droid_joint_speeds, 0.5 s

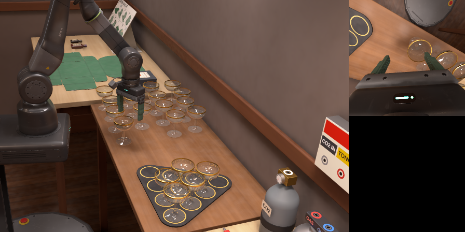R joints -12 28 113 -1 39 -29, 413 5 152, 0 -1 -100, -66 75 -1, 96. Torso joints 483. Base. Camera 288 -1489 908, 18 87 -45, 98 -17 6

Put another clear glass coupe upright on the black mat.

[-0.22, 0.04, 0.13, 0.00, -0.17, 0.12, 0.13, 0.000, 0.000, 0.000, 0.000]
